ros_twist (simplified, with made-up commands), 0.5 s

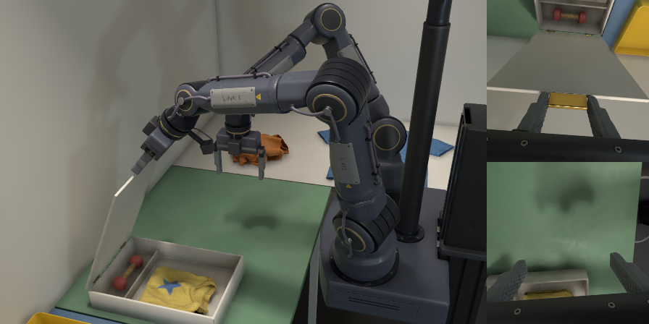R 422 -38 231, 0 0 -100, -100 -1 0, 110. L 564 218 388, 64 0 -76, 0 100 0, 50. Base. Camera 14 1131 984, 28 -82 -50, -95 -30 -3

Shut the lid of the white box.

right_twist: {linear: {x: 0.000, y: 0.000, z: 0.000}, angular: {x: 0.00, y: 0.00, z: 0.00}}
right_gripper: {position: 0.110}
left_twist: {linear: {x: -0.097, y: -0.001, z: -0.054}, angular: {x: -0.01, y: 0.10, z: 0.00}}
left_gripper: {position: 0.046}
cmd_vel: {linear: {x: 0.000, y: 0.000}, angular: {z: 0.000}}
